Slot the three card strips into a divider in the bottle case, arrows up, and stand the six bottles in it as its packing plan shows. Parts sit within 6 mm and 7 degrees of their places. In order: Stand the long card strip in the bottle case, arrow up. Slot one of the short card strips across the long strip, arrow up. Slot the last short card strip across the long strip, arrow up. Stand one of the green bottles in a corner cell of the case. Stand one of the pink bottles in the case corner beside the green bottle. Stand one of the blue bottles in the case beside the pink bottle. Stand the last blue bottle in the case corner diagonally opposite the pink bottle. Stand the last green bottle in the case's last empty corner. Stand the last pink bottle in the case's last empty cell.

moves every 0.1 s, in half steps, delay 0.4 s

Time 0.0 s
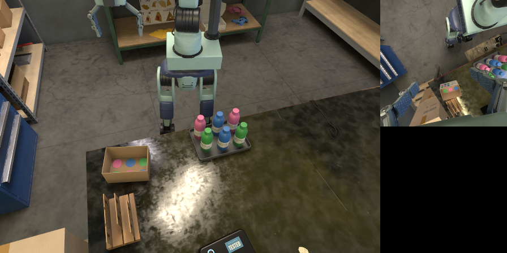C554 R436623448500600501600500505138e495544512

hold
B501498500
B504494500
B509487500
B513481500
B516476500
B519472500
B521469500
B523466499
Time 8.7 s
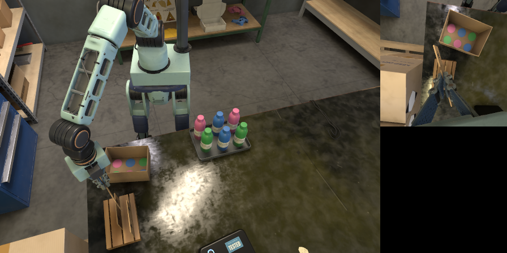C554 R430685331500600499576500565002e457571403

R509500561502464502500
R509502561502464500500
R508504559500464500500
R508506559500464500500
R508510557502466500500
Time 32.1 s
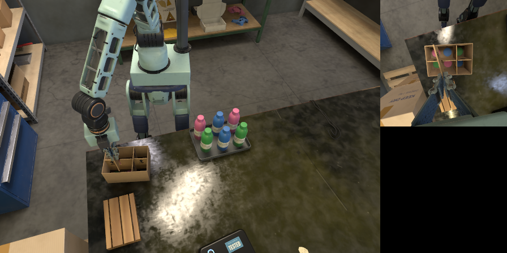C554 R430692360500600500596500527002e462561415

R493542497500528500500
R493554497500524500500
R496562499500518500500
R498556500
R500542500
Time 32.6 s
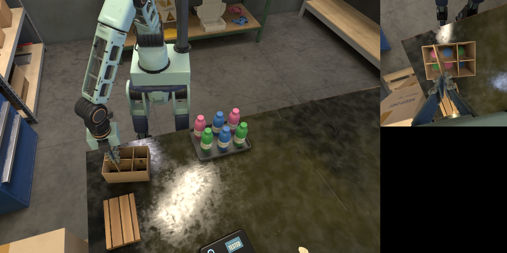C554 R430699360500600500598500520002e462564410

R500530502
R500520500
R500512500
R500506500
R500504500
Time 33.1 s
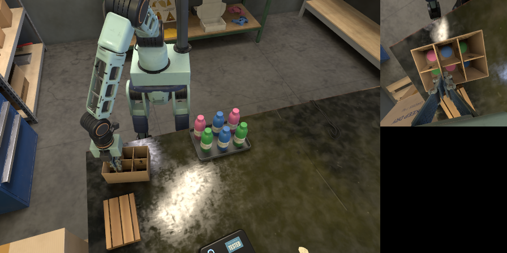C554 R429713360500600501600500506002e460573402

R500504500500502500500
hold
R500504500500500500500
R500504500500500500510
R500504500500500500508
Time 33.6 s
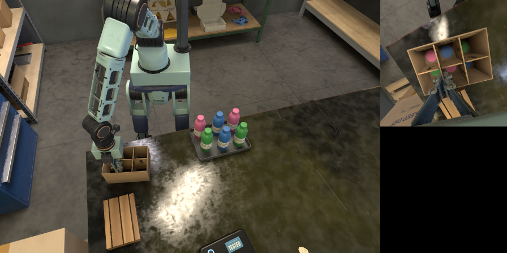C554 R429716360500600500600500507002e459574400

hold
hold
hold
hold
R502462500
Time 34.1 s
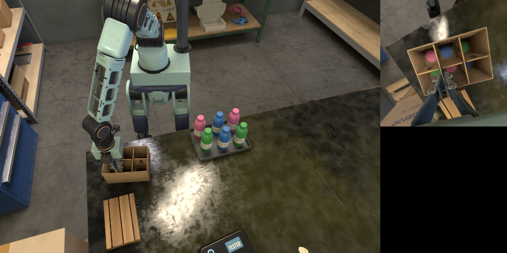C554 R428716360500600500600500506010e459574400

R504426501500500500534
R515416507e530452546
R533428513e537456548
R561442522e542458554
R585454532e546460557
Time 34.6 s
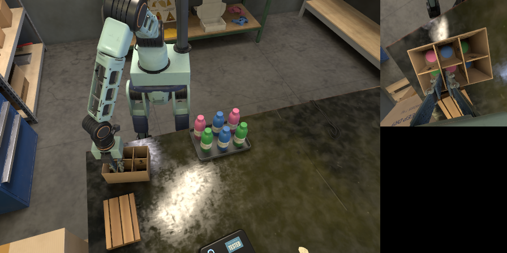C554 R429714359500600500600500506014e459573402

R596464536
R599472536
R600476538
R600478538
R600480538
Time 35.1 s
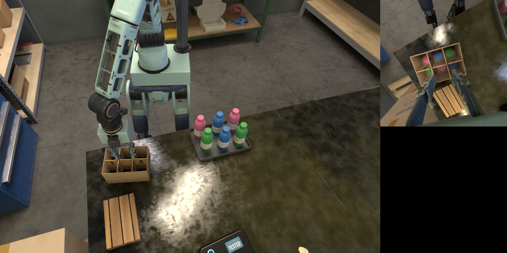C554 R441695364500600500600500506048e469560417

R602482537
R600484538
R602484539502500498500
R600486538
R600488538e526496534
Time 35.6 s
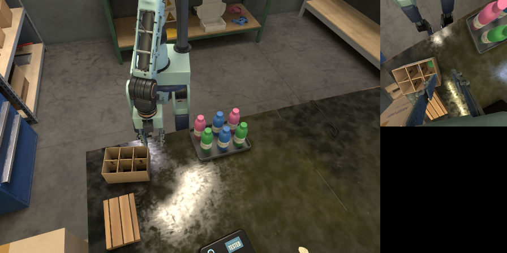C554 R469688374499600499600501506048e479552432

R602490537
R604490539
R602492537
R594496537
R570508527
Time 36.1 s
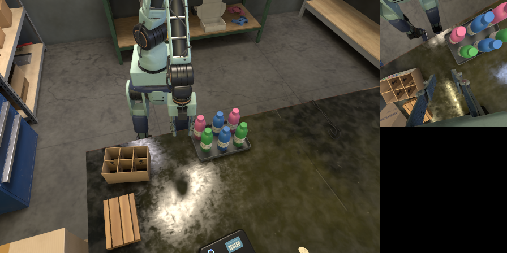C554 R496684385500600500600500506048e485550444

R541520515
R519516505
R504504501
hold
hold
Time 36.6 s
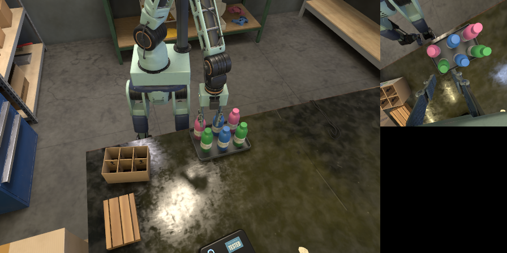C554 R522683394499600500600501506048e493551449

R487520498
R479538497
R484550499
R492550499
R498542500
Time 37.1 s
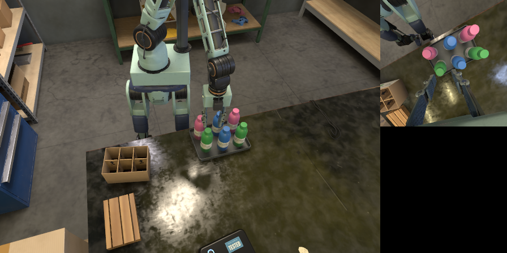C554 R524685395500600500600500506048e495552449

R500528500
R500514500
hold
hold
R500498500500500500460
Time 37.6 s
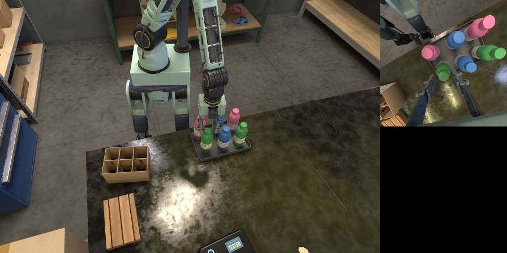C554 R521697395500600500600500506048e500556442

R500500500500500500460
R500500500500500500460
R500500500500500500460
R500500500500500500469
hold
hold
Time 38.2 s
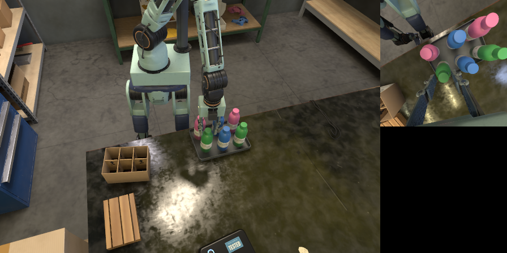C554 R521699395500600500600500506042e501557441

hold
R500468500
R493436497
R467424487
R437436478
R416448470
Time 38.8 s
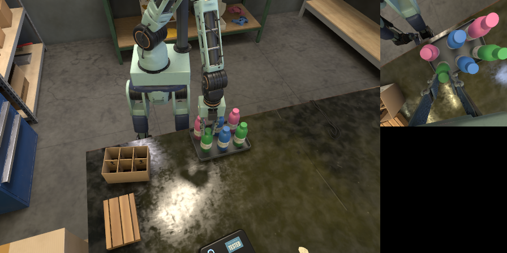C554 R521698395500600500600500506029e501557441

R405456466e451484508
R403464466e460488505
R402470464e464492500
R400472464
R401474464
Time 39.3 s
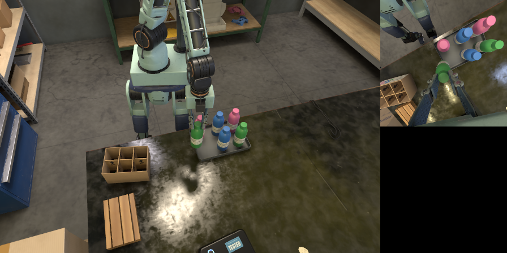C554 R506681390501600500600499506029e487549448

R401476464
R400478462
R398478463
R397480465
R399484465
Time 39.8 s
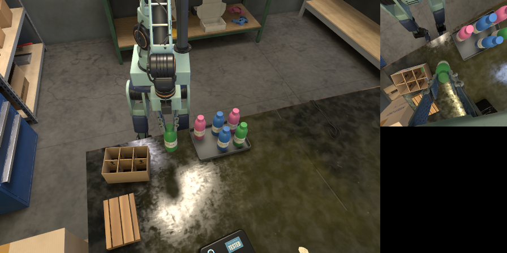C554 R479673380501600500600499506029e476547448

R400486462
R396488463
R399490465
R399496465e487522445
R405504466
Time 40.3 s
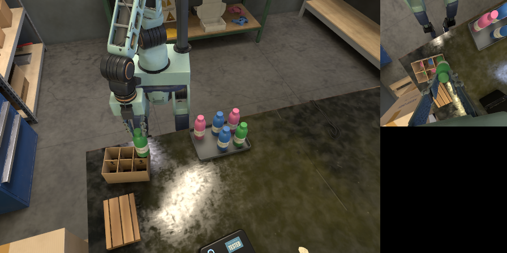C554 R451668370501600501600499506029e472548441

R430520473
R461528484
R487520494
hold
R500498502
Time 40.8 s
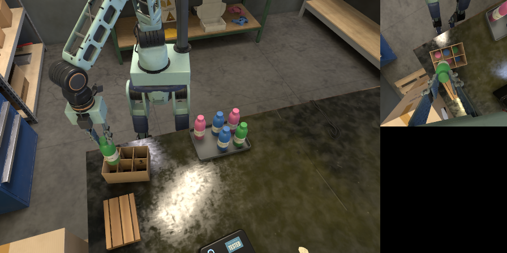C554 R424668361501600501600499505029e467554426

hold
R500500500
R502512498
R499528496
R499534496
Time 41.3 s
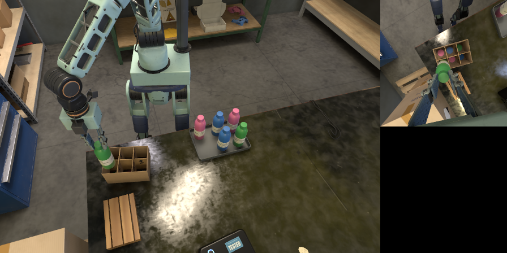C554 R421672360500600500600500506029e465556421

R500538498
R500552500
R500566500
R500572500500500498500
R502566500
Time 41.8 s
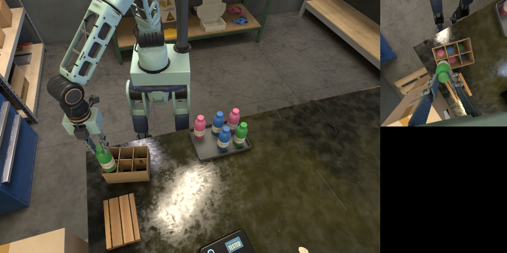C554 R421678359500600500600500506029e465558418

R500550502e499524472
R500532502500500500514e503518481
R500514500e501508494
Re500502500
hold
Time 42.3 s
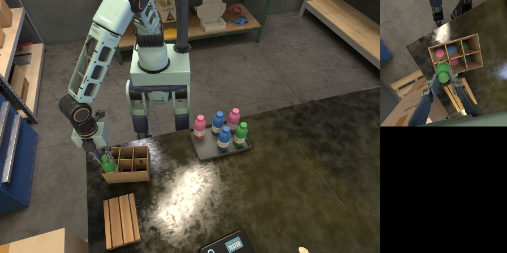C554 R421696359501600500600499506029e462565409

hold
hold
R502470502
R507442505500500500505
R534440521
R563452538
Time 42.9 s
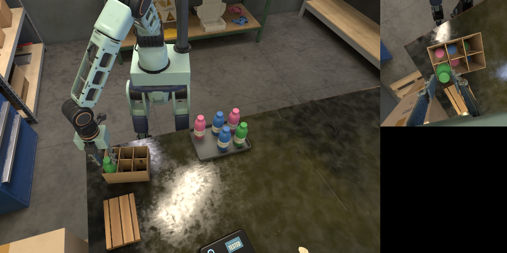C554 R421699359501600500600499506043e462568407

R581464547
R590474551
R592484553
R592488553
R593490555
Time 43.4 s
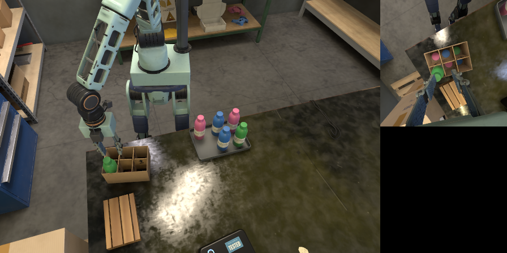C554 R430686364501600500600499506048e467559417

R593492555502500500500e518478560
R595494555
R592496553
R590500553
R595500555
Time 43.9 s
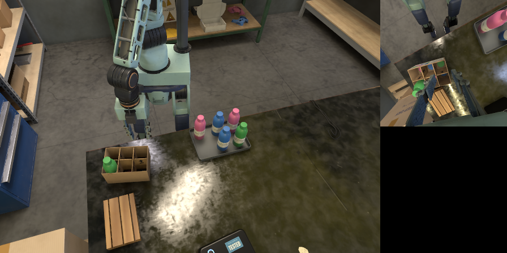C554 R456682379501600499600499506048e473550437

R594502553
R590504553
R590506553502500500500
R592508553
R592514553
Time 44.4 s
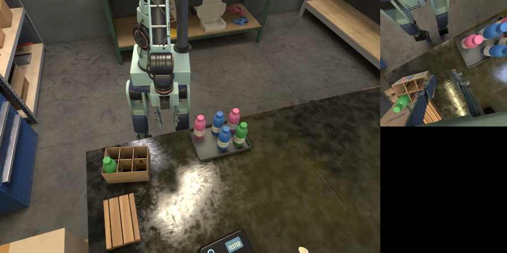C554 R482681394500600499600500506048e475545451

R586520550
R561530536
R536536520e548514494
R515524507
R504508501
